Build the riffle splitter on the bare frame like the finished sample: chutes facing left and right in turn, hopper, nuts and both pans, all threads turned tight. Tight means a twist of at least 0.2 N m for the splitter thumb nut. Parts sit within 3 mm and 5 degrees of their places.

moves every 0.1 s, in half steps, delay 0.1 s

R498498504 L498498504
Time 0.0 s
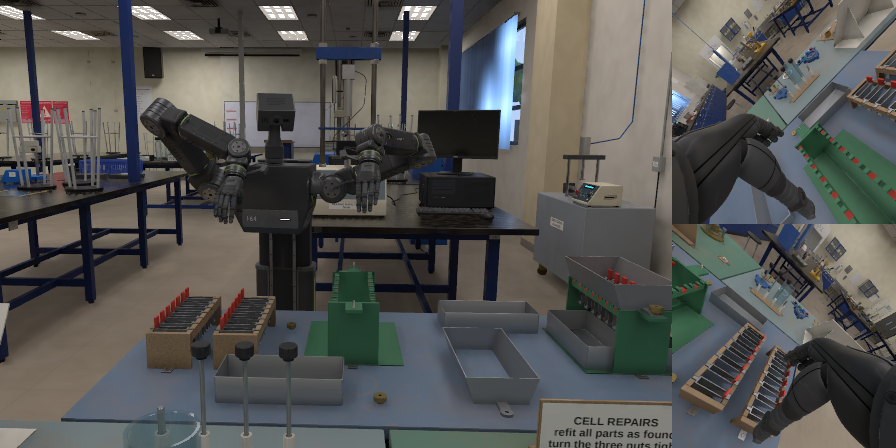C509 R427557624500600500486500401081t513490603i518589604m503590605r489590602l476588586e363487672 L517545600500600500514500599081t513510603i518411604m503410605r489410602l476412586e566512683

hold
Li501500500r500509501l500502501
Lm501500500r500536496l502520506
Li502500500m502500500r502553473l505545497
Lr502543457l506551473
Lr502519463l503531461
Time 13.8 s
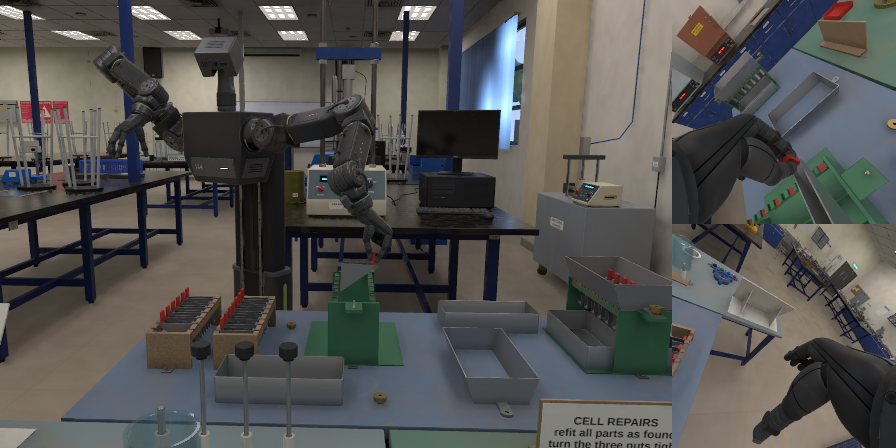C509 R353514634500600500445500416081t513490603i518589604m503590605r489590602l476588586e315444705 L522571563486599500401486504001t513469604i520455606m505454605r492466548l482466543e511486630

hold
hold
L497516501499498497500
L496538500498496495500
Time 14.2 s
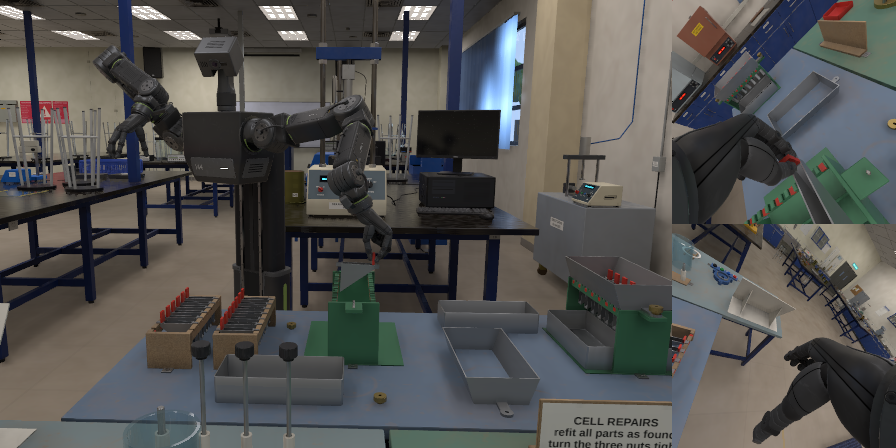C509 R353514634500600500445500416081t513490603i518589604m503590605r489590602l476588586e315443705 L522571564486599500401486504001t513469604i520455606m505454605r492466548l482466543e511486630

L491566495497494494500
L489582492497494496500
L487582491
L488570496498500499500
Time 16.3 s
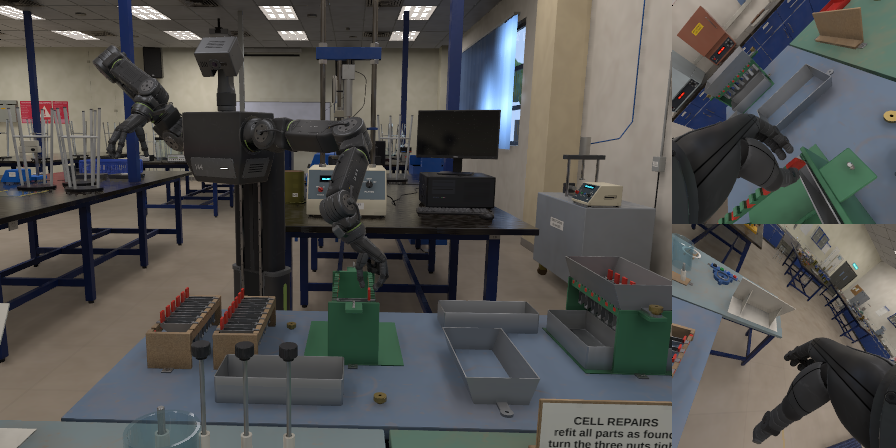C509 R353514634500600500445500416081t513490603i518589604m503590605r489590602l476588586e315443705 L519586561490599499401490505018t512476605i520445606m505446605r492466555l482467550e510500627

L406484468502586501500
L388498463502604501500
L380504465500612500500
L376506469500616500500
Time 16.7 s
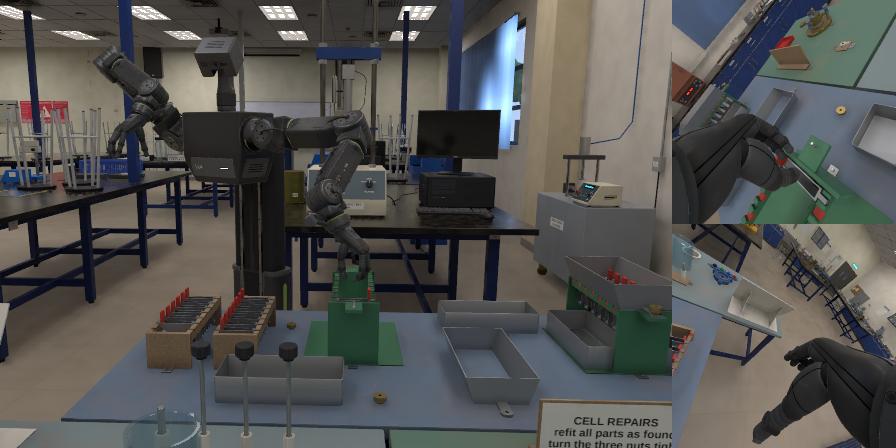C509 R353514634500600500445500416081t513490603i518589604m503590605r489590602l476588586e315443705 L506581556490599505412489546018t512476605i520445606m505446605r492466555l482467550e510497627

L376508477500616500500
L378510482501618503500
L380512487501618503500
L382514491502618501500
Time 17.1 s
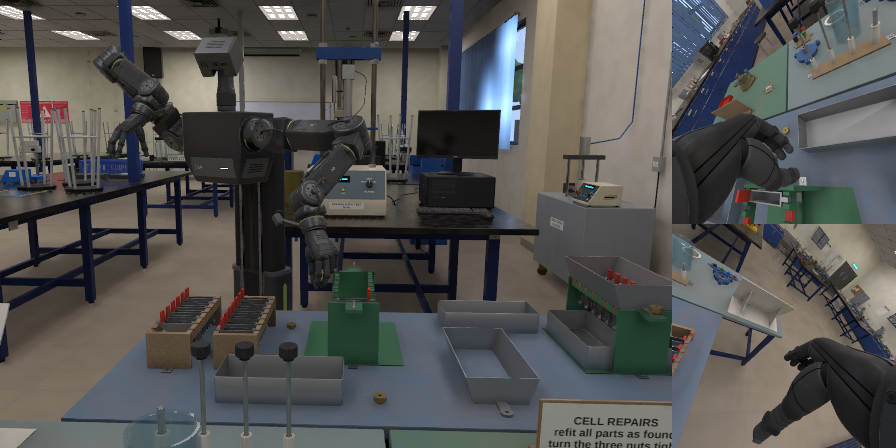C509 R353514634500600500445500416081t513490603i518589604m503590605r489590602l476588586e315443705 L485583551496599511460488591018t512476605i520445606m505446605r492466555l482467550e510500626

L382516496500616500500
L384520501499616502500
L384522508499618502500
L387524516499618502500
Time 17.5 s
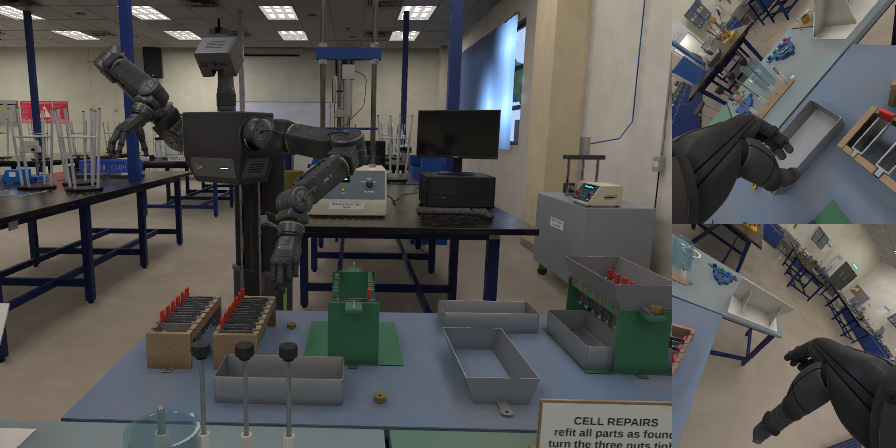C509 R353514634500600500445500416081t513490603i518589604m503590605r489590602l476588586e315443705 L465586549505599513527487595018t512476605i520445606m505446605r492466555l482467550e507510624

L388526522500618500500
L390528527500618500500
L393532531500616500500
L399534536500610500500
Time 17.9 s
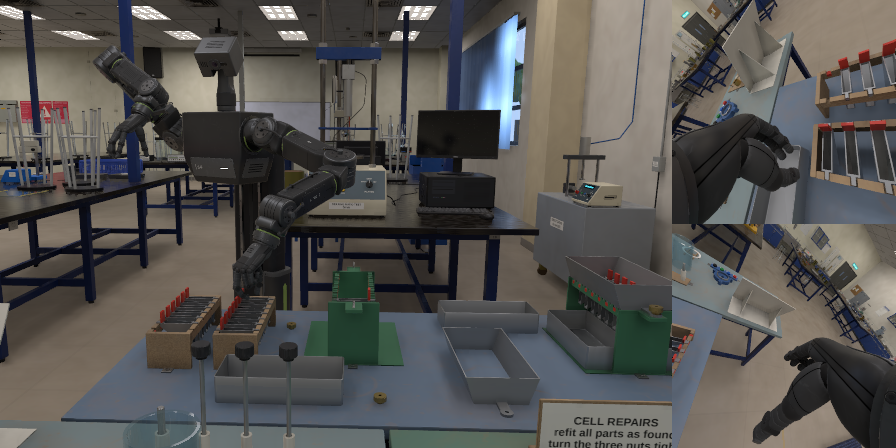C509 R353514634500600500445500416081t513490603i518589604m503590605r489590602l476588586e315443705 L447591552512599507582486556018t512476605i520445606m505446605r492466555l482467550e500523620

L417546532500592500500
L443568526500564500500
L468578517500536500500
L488574509500516500500
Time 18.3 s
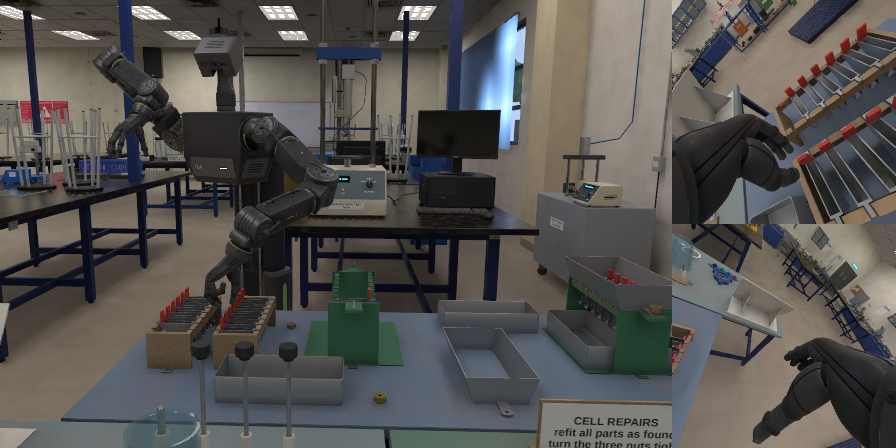C509 R353514634500600500445500416081t513490603i518589604m503590605r489590602l476588586e315443705 L432599556514599501599486504018t512476605i520445606m505446605r492466555l482467550e486534616

L497552505
L500528504
hold
hold
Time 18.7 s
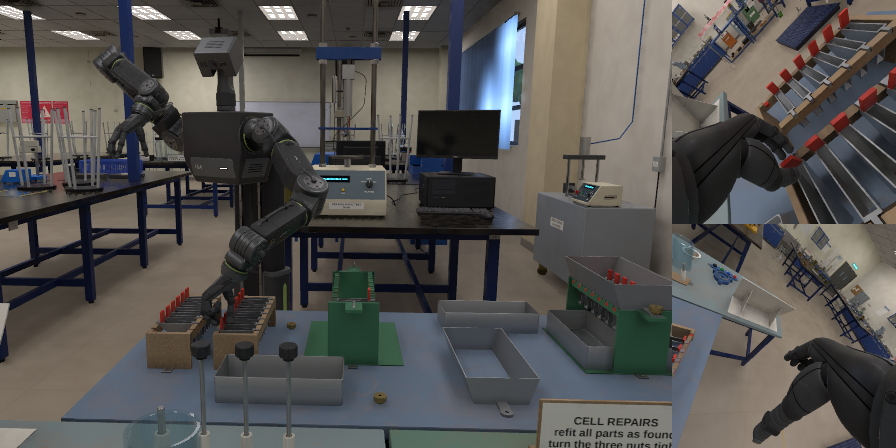C509 R353514634500600500445500416081t513490603i518589604m503590605r489590602l476588586e315443705 L430609557514599500599486497018t512476605i520445606m505446605r492466555l482467550e481540616

hold
L499500502t500497500i500504500m500503500
L500502500t500495500i500506500m500505500
Lt500495500i500506500m500505500
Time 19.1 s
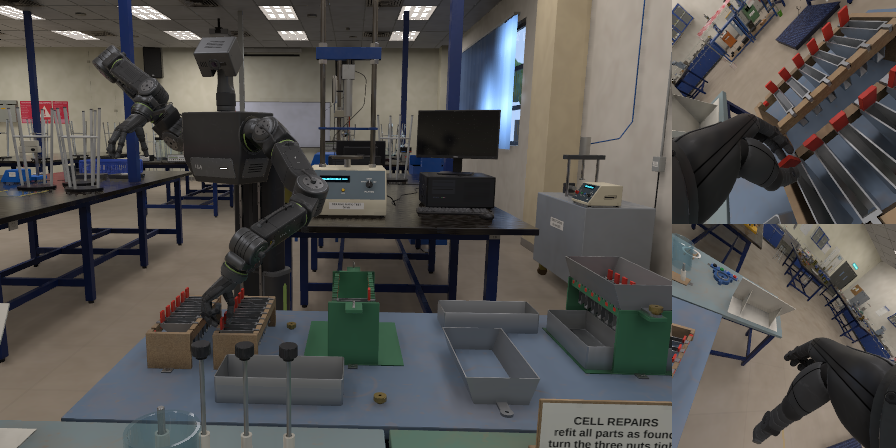C509 R353514634500600500445500416081t513490603i518589604m503590605r489590602l476588586e315443705 L430610557514599500599486497015t512475605i520447606m505447605r492466555l482467550e481540616

Lt500495500i500506500m500505500
Lt500495500i500506500m500505500
Lt500495500i500507499m500505500
Lt500500499i500502499m500505500
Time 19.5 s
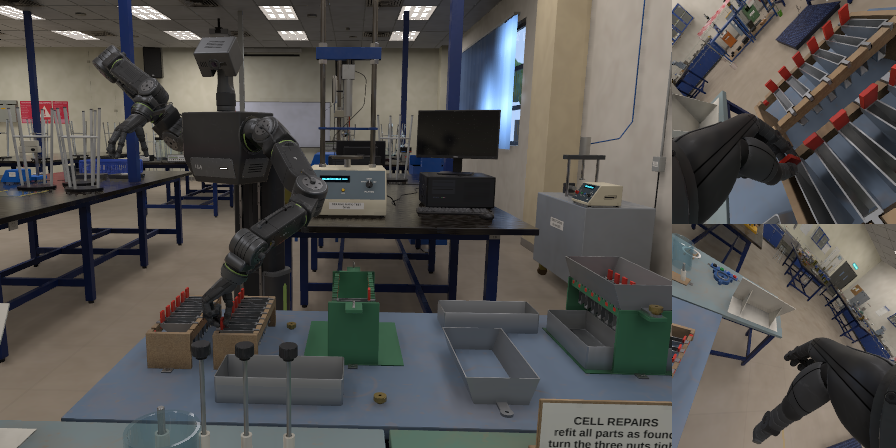C509 R353514634500600500445500416081t513490603i518589604m503590605r489590602l476588586e315443705 L430610557514599500599486497004t512470605i520454606m505453606r492466555l482467550e480540616

L500496504t501494498i499504499m500502499
L500478504t501487495i498506497m499504497r500500499l501500499
L500452504t502481493i498509497m499506496r500500497l501500498
L501408503t502481493i498509496
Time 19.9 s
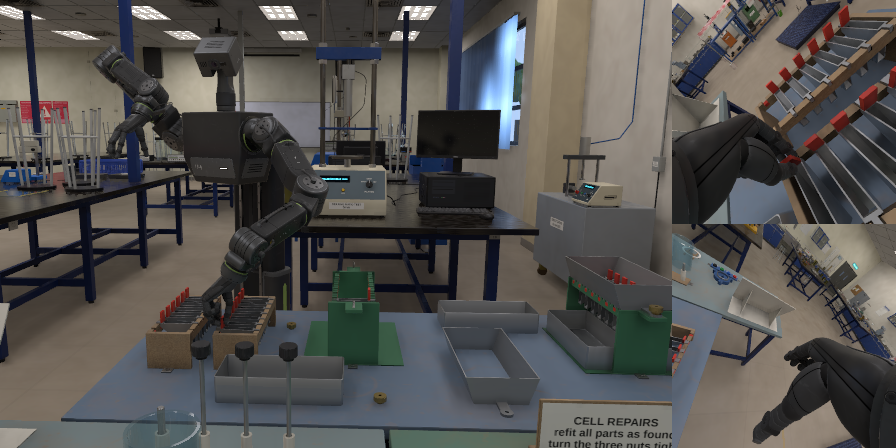C509 R353514634500600500445500416081t513490603i518589604m503590605r489590602l476588586e315443705 L430609557514599500599486497002t512470605i520455606m505455605r492466554l482467549e481540616

L501370503l500500498
L509348505499500497500t502483493m500507496r500500498l500500498e546432491
L523348508498500495500r500500498e547426493
L558376515500500487500
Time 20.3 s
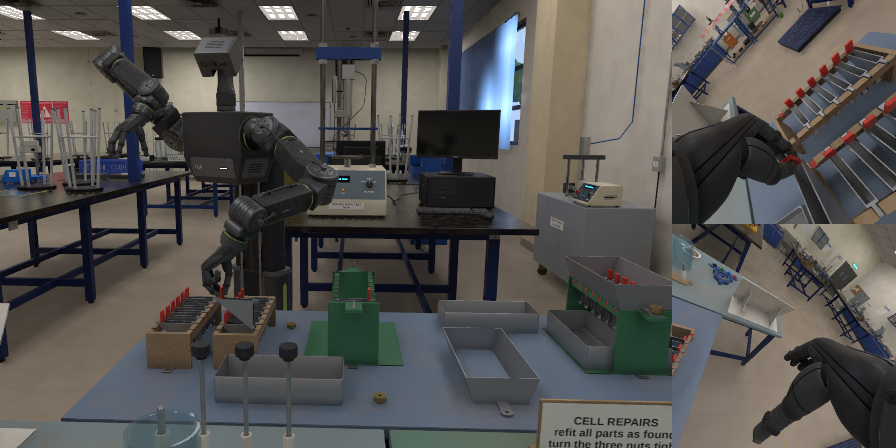C509 R353514634500600500445500416081t513490603i518589604m503590605r489590602l476588586e315443705 L431588557515599499599485497001t512469604i521456605m506454605r492466551l482467546e487532615

L595408522500500479500r499500498l500499498
L631436527501500478500
L652450530500500479500
L665458532t503483494r500499498l500499498
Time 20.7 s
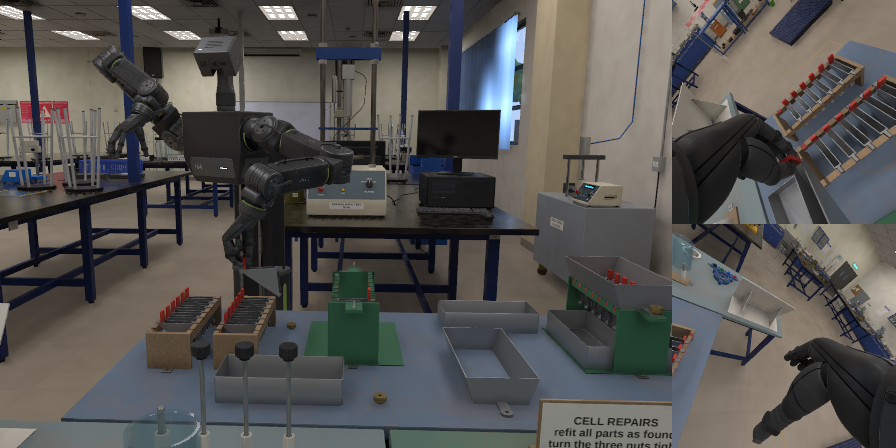C509 R353514634500600500445500416081t513490603i518589604m503590605r489590602l476588586e315443705 L448573560525597498597475497001t512469604i521456605m506454605r491467549l482466545e498519618

L668466534501500494500
L670472535502500505500
L669480532502500513500e529394547
L656486527501500519500t503483493r500499500
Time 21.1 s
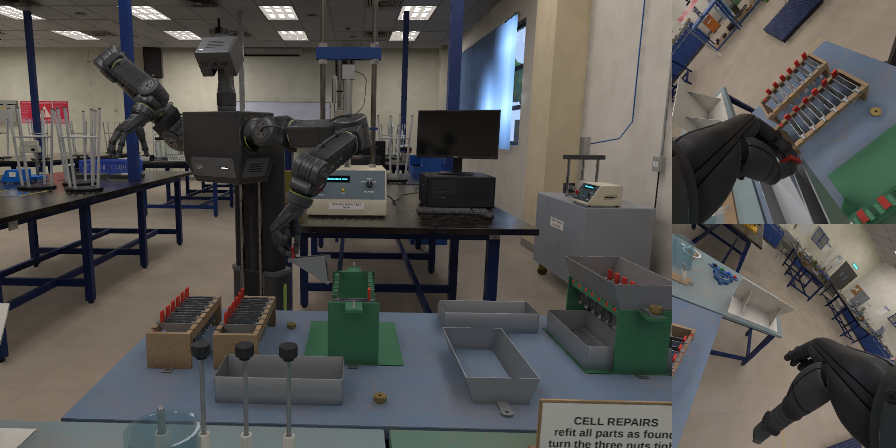C509 R353514634500600500445500416081t513490603i518589604m503590605r489590602l476588586e315443705 L476568566526596499596474496001t512469604i521456605m506454605r492466547l482465543e510497627

L635496523500500521500
L593514516499500518500
L552530512
L519528508
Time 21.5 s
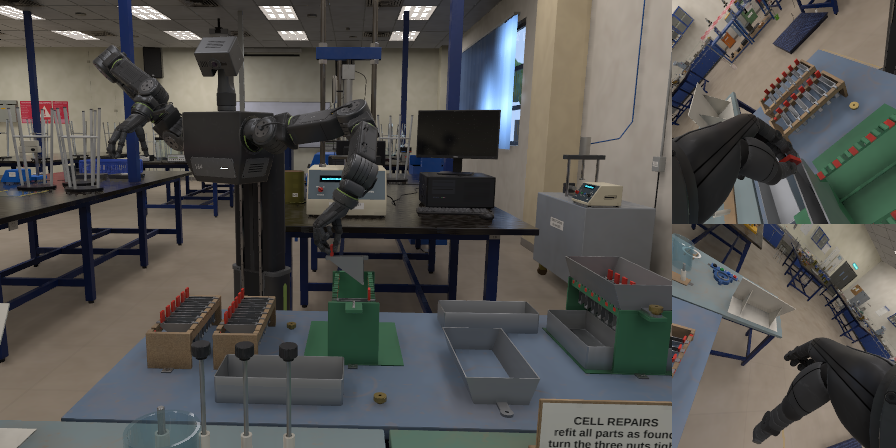C509 R353514634500600500445500416081t513490603i518589604m503590605r489590602l476588586e315443705 L497568569515599499599485497001t512469604i521456605m506454605r492465547l482465543e513488632

L504514505
hold
hold
hold
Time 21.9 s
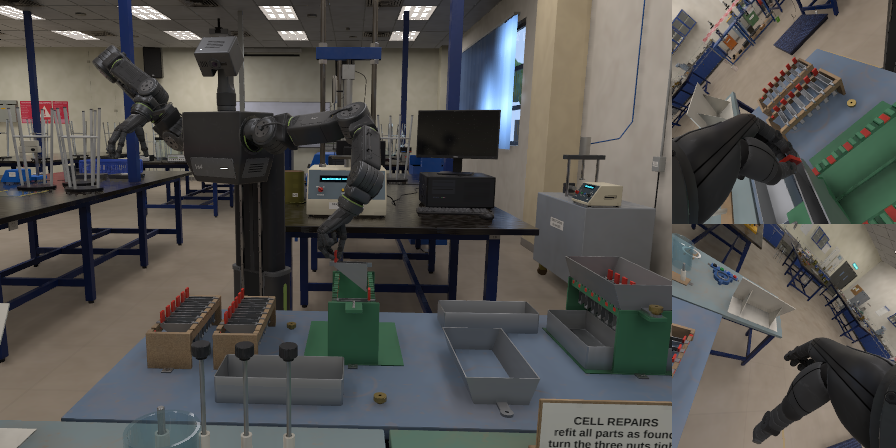C509 R353514634500600500445500416081t513490603i518589604m503590605r489590602l476588586e315443705 L498571569514599499599486496001t512469604i521456605m506454605r492465547l482465543e513490632

hold
L499518502502492501500
L499540497502484501500
L502566492
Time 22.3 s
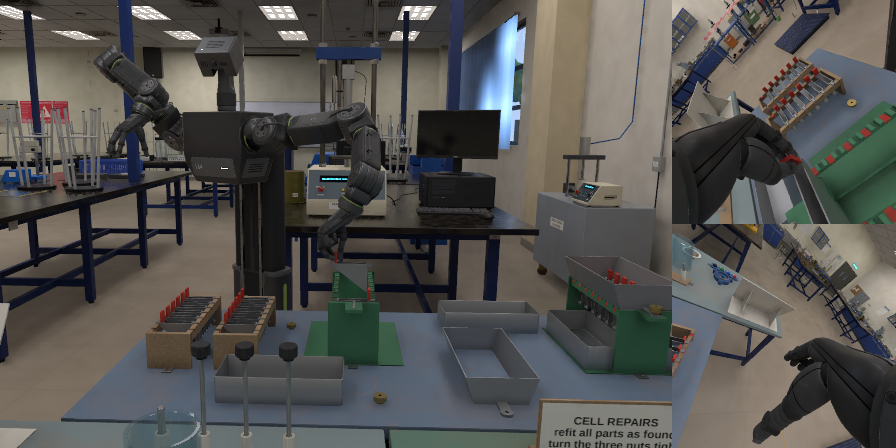C509 R353514634500600500445500416081t513490603i518589604m503590605r489590602l476588586e315443705 L499573569514599500599486499001t512469604i521456605m506454605r492465547l482465543e513491631

L507578488500494500500
L509578491
L509570496
L507554499499498497500
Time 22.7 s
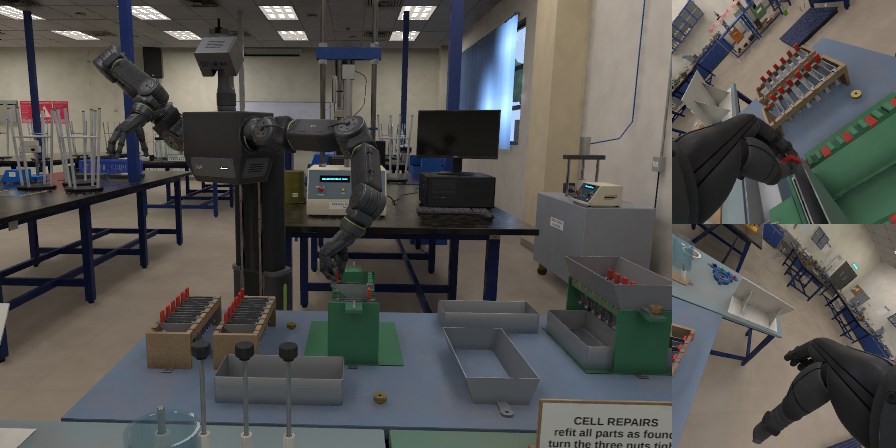C509 R353514634500600500445500416081t513490603i518589604m503590605r489590602l476588586e315443705 L500586567513599501599487503001t512469604i521456605m506454605r492465547l482465543e511500628

L504538502498496499500t503487495i498506497m499506497r500499499
L501522503498496499500t501495499i499502499m500502499r500499500
L500510504500496500500t500501500i500499500m500499500r500501500
Lt500501500i500499500m500499500r500501500
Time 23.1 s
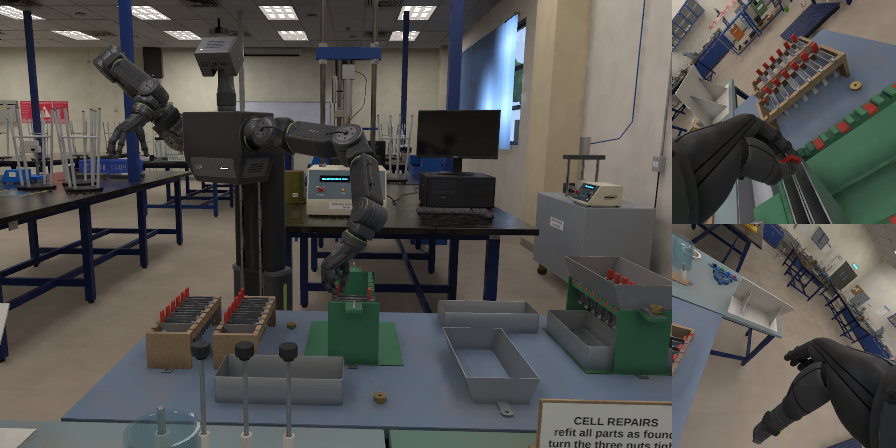C509 R353514634500600500445500416081t513490603i518589604m503590605r489590602l476588586e315443705 L500593567514599501599486505003t512470605i521455605m506454605r492464547l482465543e509506626

L498500504500498500500t500502500i500498500m500498500
Lt500502500i500498500m500497500
Lt500505500i500493500m500494500r500500501l500500501
Lt500505500i500492500m500494500r500501503
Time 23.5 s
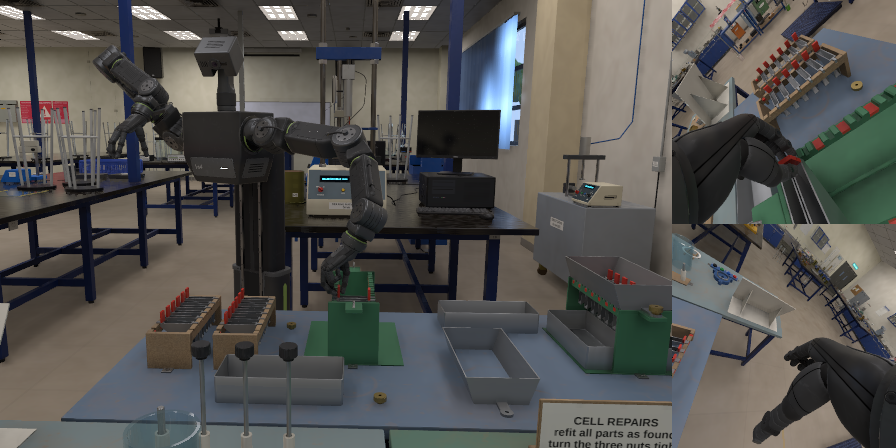C509 R353514634500600500445500416081t513490603i518589604m503590605r489590602l476588586e315443705 L500593567514599502599486506008t512472605i521452605m506451605r492465547l482465543e509506626

Lt500503500r500499504l500502504
Li499497500m499498500r500501505l500501503
L500486504l501501504
L500464504r500501504l501501503
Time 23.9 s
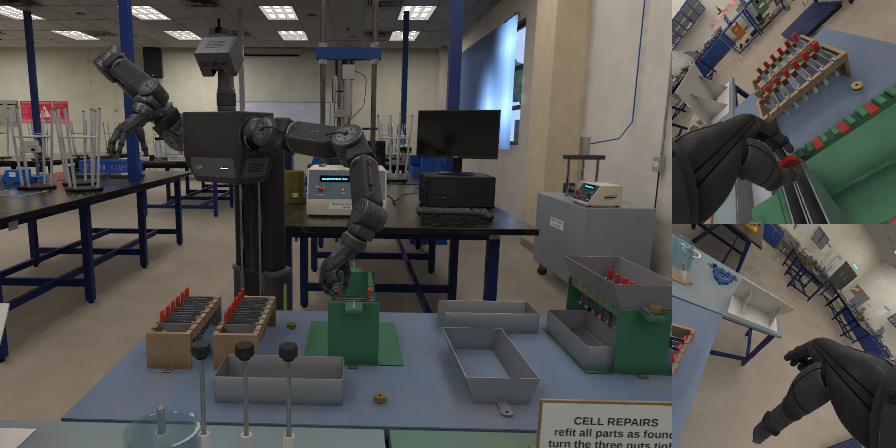C509 R353514634500600500445500416081t513490603i518589604m503590605r489590602l476588586e315443705 L500593567514599502599486506018t512476605i520445605m506446605r492466552l482466546e509506626

L492444502r500500502
L476432503
L443442505r500500501l500500501
L399464507500502500500l500500501
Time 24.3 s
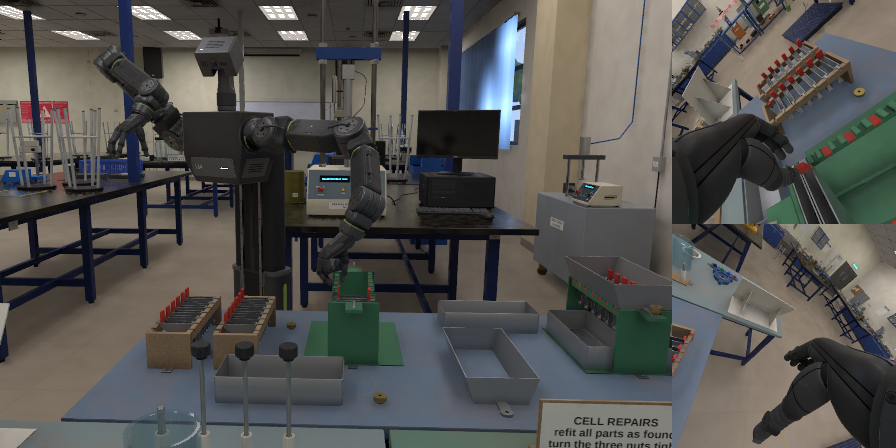C509 R353514634500600500445500416081t513490603i518589604m503590605r489590602l476588586e315443705 L498584567514599501599486506018t512476605i520445605m505445605r492466555l482467549e511501628

L360486506500504500500
L336500505
L326506506499504502500
L323510507499504502500
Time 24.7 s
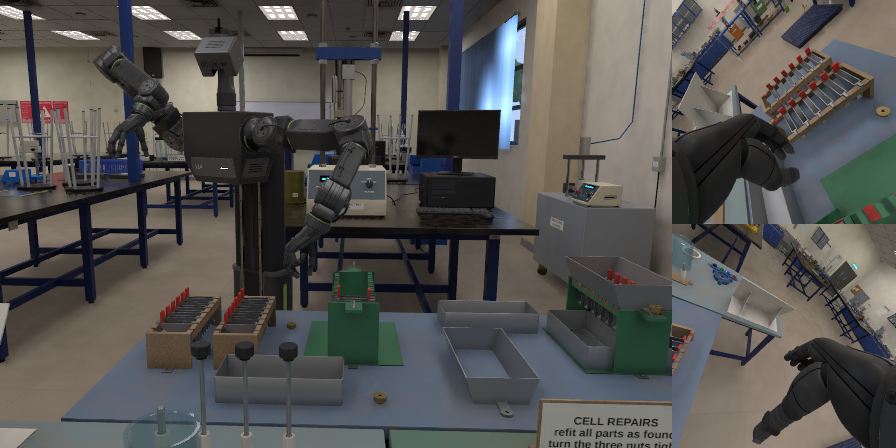C509 R353514634500600500445500416081t513490603i518589604m503590605r489590602l476588586e315443705 L475582567515599501599485504018t512476605i520445605m505445605r492466556l482467550e511499628

L323514507499506502500
L323518507
L323520507499504502500
L323524507497504501500
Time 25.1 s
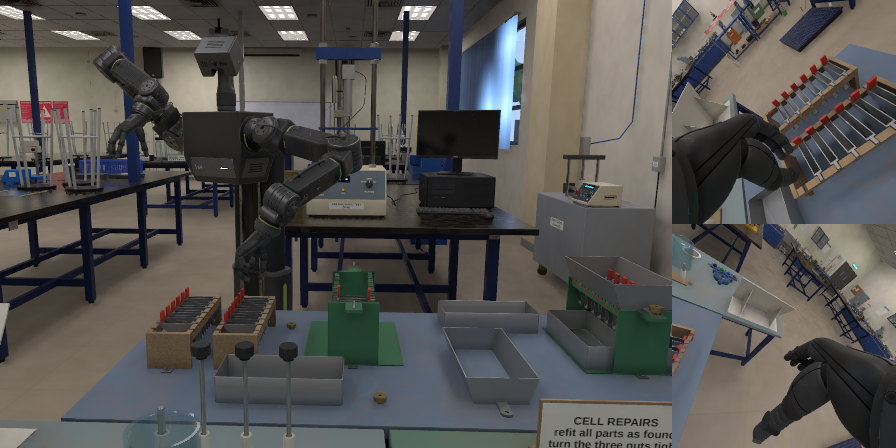C509 R353514634500600500445500416081t513490603i518589604m503590605r489590602l476588586e315443705 L445585568514599501599486501018t512476605i520445605m505445605r492466556l482467550e505512622

L323528507497504501500
L323532507497504501500e388576451
L328534507499504502500
L333536506499504502500
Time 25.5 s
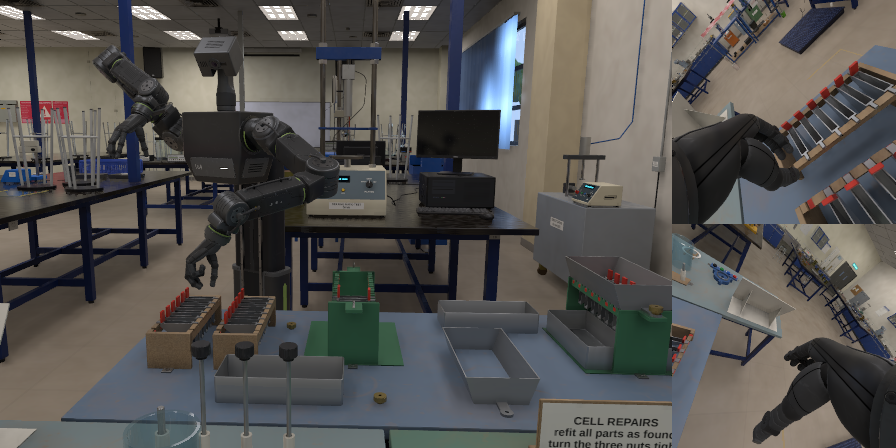C509 R353514634500600500445500416081t513490603i518589604m503590605r489590602l476588586e315443705 L415590568514599500599486499018t512476605i520445605m505445605r492466556l482467550e489527614

L360552506
L399576507498502499500
L443586505
L477580506
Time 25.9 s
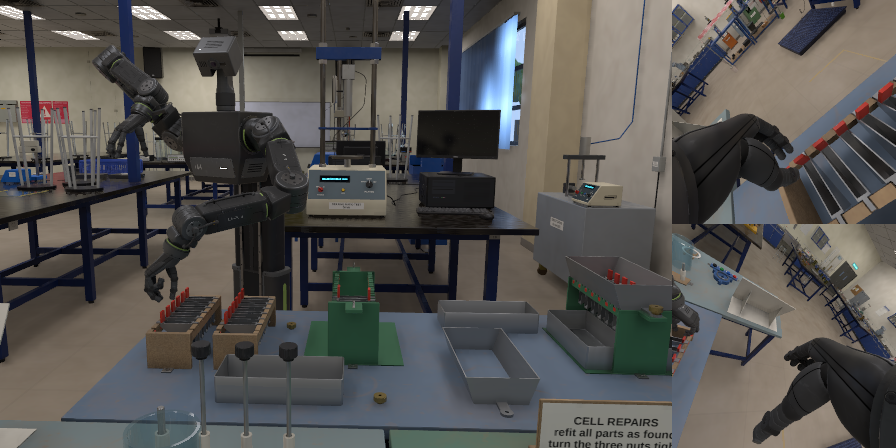C509 R352514634500600500445500416081t513490603i518589604m503590605r489590602l476588586e315443705 L392600568514599500599486497018t512476605i520445605m505445605r492466556l482467550e469537609

L495558504
L503532504
hold
hold
